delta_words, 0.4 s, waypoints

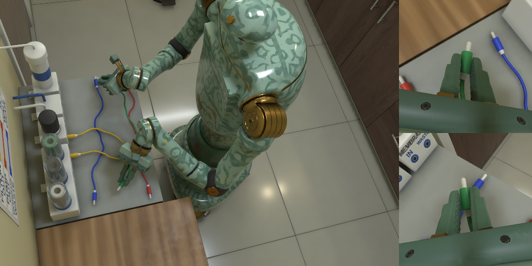R -149 1423 872, -65 68 34, 48 1 88, 14. L -42 1427 483, -35 70 -63, -87 1 50, 14. Base. Camera 1511, 14 89 43, 99 -15 0

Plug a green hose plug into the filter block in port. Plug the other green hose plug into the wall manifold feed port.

R left 61 up 4 near 75 ccw 28 tipright 1 close 14 L left 89 up 4 away 35 tipaway 1 cw 27 close 14
